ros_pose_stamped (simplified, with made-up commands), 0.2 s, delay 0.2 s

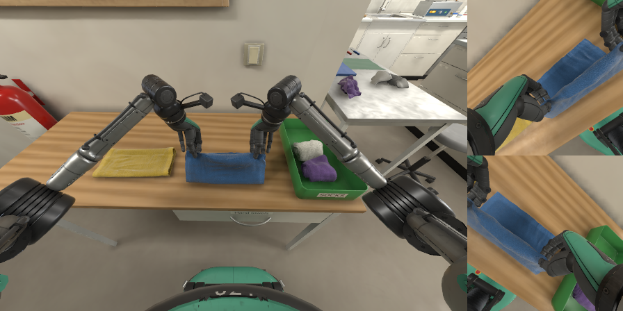R 467 -73 932, -44 7 -90, 90 11 -43, 1, tips 17 41 123, 21 58 125, 4 57 125, -12 52 122, -28 54 109. L 468 127 932, -45 -5 -89, -89 13 44, 2, tips 17 -42 122, 21 -60 125, 3 -58 124, -12 -55 121, -28 -57 109. Base. Head 0 43. Camera 125 0 1317, 66 0 -75, 0 -100 0
right_pose: {position: {x: 0.4666, y: -0.0735, z: 0.9317}, orientation: {x: -0.654, y: -0.721, z: 0.126, w: 0.190}}
right_gripper: {position: 0.0013}
right_thumb: {thumb_x: 0.0169, thumb_y: 0.0412, thumb_z: 0.1229}
right_index: {index_x: 0.0210, index_y: 0.0583, index_z: 0.1253}
right_middle: {middle_x: 0.0041, middle_y: 0.0566, middle_z: 0.1253}
right_ring: {ring_x: -0.0121, ring_y: 0.0518, ring_z: 0.1216}
right_little: {little_x: -0.0278, little_y: 0.0536, little_z: 0.1092}
left_pose: {position: {x: 0.4683, y: 0.1272, z: 0.9322}, orientation: {x: 0.645, y: -0.729, z: -0.133, w: 0.189}}
left_gripper: {position: 0.0019}
left_thumb: {thumb_x: 0.0168, thumb_y: -0.0423, thumb_z: 0.1219}
left_index: {index_x: 0.0206, index_y: -0.0603, index_z: 0.1248}
left_middle: {middle_x: 0.0035, middle_y: -0.0580, middle_z: 0.1240}
left_ring: {ring_x: -0.0122, ring_y: -0.0547, ring_z: 0.1213}
left_little: {little_x: -0.0279, little_y: -0.0566, little_z: 0.1091}
base: {forward: 0.0000, left: 0.0000, turn_left: 0.000}
head: {pan: -0.001, tilt: 0.751}

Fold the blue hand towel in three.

right_pose: {position: {x: 0.4973, y: -0.0701, z: 0.9165}, orientation: {x: -0.650, y: -0.713, z: 0.153, w: 0.214}}
right_gripper: {position: 0.0000}
right_thumb: {thumb_x: 0.0179, thumb_y: 0.0593, thumb_z: 0.1149}
right_index: {index_x: 0.0202, index_y: 0.0453, index_z: 0.1204}
right_middle: {middle_x: 0.0045, middle_y: 0.0502, middle_z: 0.1224}
right_ring: {ring_x: -0.0121, ring_y: 0.0517, ring_z: 0.1216}
right_little: {little_x: -0.0277, little_y: 0.0535, little_z: 0.1092}
left_pose: {position: {x: 0.4971, y: 0.1311, z: 0.9163}, orientation: {x: 0.644, y: -0.717, z: -0.161, w: 0.212}}
left_gripper: {position: 0.0000}
left_thumb: {thumb_x: 0.0177, thumb_y: -0.0568, thumb_z: 0.1156}
left_index: {index_x: 0.0199, index_y: -0.0496, index_z: 0.1210}
left_middle: {middle_x: 0.0038, middle_y: -0.0537, middle_z: 0.1222}
left_ring: {ring_x: -0.0123, ring_y: -0.0546, ring_z: 0.1213}
left_little: {little_x: -0.0278, little_y: -0.0566, little_z: 0.1091}
base: {forward: 0.0000, left: 0.0001, turn_left: 0.000}
